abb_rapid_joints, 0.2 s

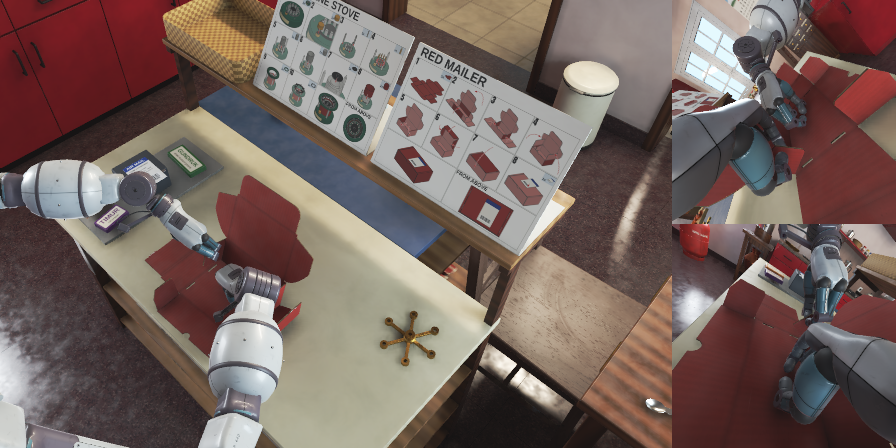R joints 41 29 -48 90 67 -57 -43, 616 -12 -1, 3 8 -100, 25 96 9, 3, tips 26 42 130, 27 76 133, 9 54 91. L joints 44 44 -53 94 91 -39 -74, 652 111 54, 36 -22 -91, -4 97 -25, 0, tips 24 -47 133, 28 -66 135, 9 -56 79. Torso joints 547. Base. Camera 181 -788 1302, 47 45 -76, 69 -72 0
T_ROB_R: MoveAbsJ [40.9,28.8,-48.4,89.6,66.9,-56.7,-42.7], vmax, fine, tool0;
T_ROB_R: g_MoveTo 2.5;
T_ROB_R: Set_thumb [25.5,42.4,129.6];
T_ROB_R: Set_index [26.7,76.2,133.2];
T_ROB_R: Set_middle [8.7,54.4,91.1];
T_ROB_L: MoveAbsJ [43.8,44.4,-53.4,94.2,91.1,-38.9,-74.4], vmax, fine, tool0;
T_ROB_L: g_MoveTo 0.0;
T_ROB_L: Set_thumb [23.7,-46.9,133.2];
T_ROB_L: Set_index [27.8,-66.4,135.2];
T_ROB_L: Set_middle [8.8,-55.5,78.7];
Set_torso [547.3];
Set_base [0.0,0.0,0.0];

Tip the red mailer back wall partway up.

T_ROB_R: MoveAbsJ [40.9,28.7,-48.4,89.1,67.0,-56.4,-43.4], vmax, fine, tool0;
T_ROB_R: g_MoveTo 7.8;
T_ROB_R: Set_thumb [24.1,38.3,132.6];
T_ROB_R: Set_index [25.9,78.4,134.9];
T_ROB_R: Set_middle [8.7,54.4,91.2];
T_ROB_L: MoveAbsJ [47.4,42.2,-53.6,89.8,93.4,-41.4,-76.3], vmax, fine, tool0;
T_ROB_L: Set_thumb [26.7,-54.9,130.2];
T_ROB_L: Set_index [29.8,-58.4,131.2];
T_ROB_L: Set_middle [8.8,-55.6,78.6];
Set_torso [546.4];
Set_base [0.1,-0.1,0.0];
